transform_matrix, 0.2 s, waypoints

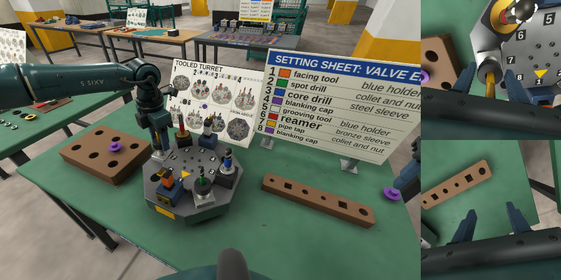R 351 -372 212, 0 0 -100, -54 -84 0, 54. L 518 203 145, 0 0 -100, -66 -75 0, 52. Base. Head 6 40. Camera 114 8 507, 76 7 -64, 10 -100 0
right matrix: 0.842 -0.539 0.002 0.351 -0.539 -0.842 -0.002 -0.372 0.003 0.001 -1.000 0.212; gripper: 0.054
left matrix: 0.755 -0.656 0.001 0.518 -0.656 -0.755 -0.001 0.203 0.002 0.000 -1.000 0.145; gripper: 0.052
base: 0.000 0.000 0.000
head: 0.098 0.701

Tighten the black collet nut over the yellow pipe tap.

right matrix: 0.838 -0.545 0.001 0.352 -0.545 -0.838 -0.002 -0.371 0.002 0.001 -1.000 0.212
left matrix: 0.977 0.212 0.002 0.519 0.212 -0.977 -0.001 0.205 0.001 0.001 -1.000 0.145
head: 0.095 0.701
